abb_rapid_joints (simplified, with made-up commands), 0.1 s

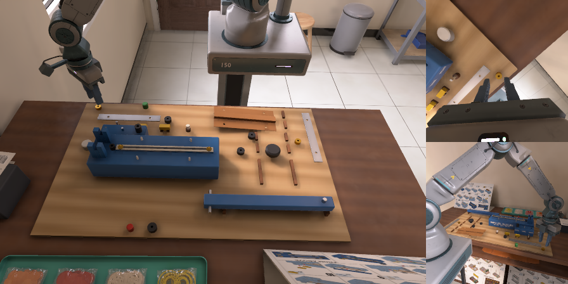R joints 44 46 -22 96 24 43 -36, 333 -473 62, 0 1 -100, -66 -75 0, 32. Torso joints 530. Base. Camera 978 -125 646, -63 2 -77, 0 100 3
MoveAbsJ [44.4,46.2,-22.3,95.6,23.6,43.3,-36.4], v10, fine, tool0;
g_MoveTo 31.9;
Set_torso [530.3];
Set_base [0.0,0.0,0.0];

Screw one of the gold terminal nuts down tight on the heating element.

MoveAbsJ [45.5,48.1,-21.2,95.5,24.0,40.9,-37.9], v150, fine, tool0;
